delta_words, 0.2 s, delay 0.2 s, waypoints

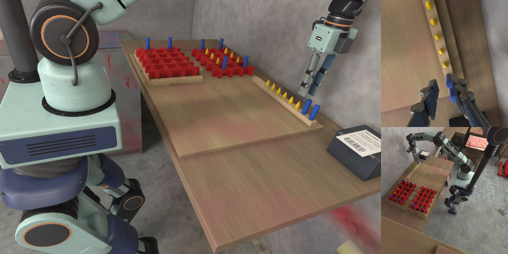R 396 300 651, 0 100 -1, 93 1 37, 26. Base. Camera 1273, 6 59 80, 100 -10 0

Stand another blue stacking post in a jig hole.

R right 10 down 2 near 8 tipaway 0 B500500500
